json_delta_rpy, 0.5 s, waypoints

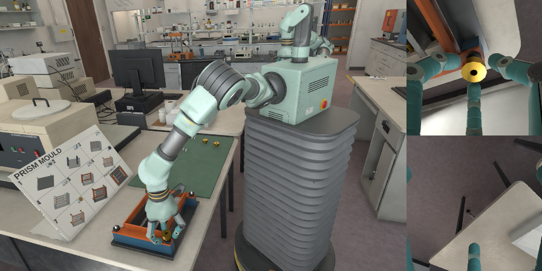R 284 -299 373, 0 0 -100, 72 70 0, 142, tips 0 -82 147, 71 41 147, -71 41 147. L -7 691 97, 0 0 -100, -74 -67 0, 38, tips 0 27 146, 23 -13 147, -24 -14 147. Base. Camera -517 907 692, 72 -54 -44, -62 -78 -6

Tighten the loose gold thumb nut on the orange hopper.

{"right": {"position": {"x": -0.2, "y": 0.0, "z": 0.0}, "rotation": {"roll": 0.1, "pitch": 0.0, "yaw": 0.0}}, "left": {"position": {"x": 0.1, "y": -0.3, "z": -0.1}, "rotation": {"roll": 0.0, "pitch": 0.0, "yaw": 2.4}, "grip": 0.21, "thumb": {"thumb_x": 0.0, "thumb_y": -7.0, "thumb_z": 0.0}, "index": {"index_x": -3.5, "index_y": 2.0, "index_z": 0.0}, "middle": {"middle_x": 4.5, "middle_y": 3.0, "middle_z": 0.0}}, "base": {"forward": 0.0, "left": -0.1, "turn_left": 0.0}}
